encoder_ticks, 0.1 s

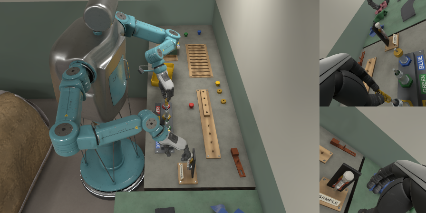R joints 103 75 -98 114 65 -60 46, 509 -360 202, 0 0 -100, 100 0 0, 42, tips 15 18 124, 24 75 126, 7 76 125. L joints 71 25 -76 131 38 -86 58, 388 -9 167, 5 -4 -100, -79 61 -6, 2, tips 15 -34 124, 16 -57 125, 7 -45 63. Torso joints 304. Base. Camera 619 -1015 1139, -18 68 -71, 97 25 -1
3220,2906,938,3345,2785,1367,2574,42,15,18,124,24,75,126,7,76,125,2852,2331,1189,3533,2475,1064,2709,2,15,-34,124,16,-57,125,7,-45,63,304,0,0,2048

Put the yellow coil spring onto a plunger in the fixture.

3220,2906,938,3346,2785,1367,2575,42,15,18,124,24,75,125,7,76,125,2843,2338,1197,3516,2492,1087,2700,0,16,-45,121,18,-47,122,7,-44,63,304,0,0,2048
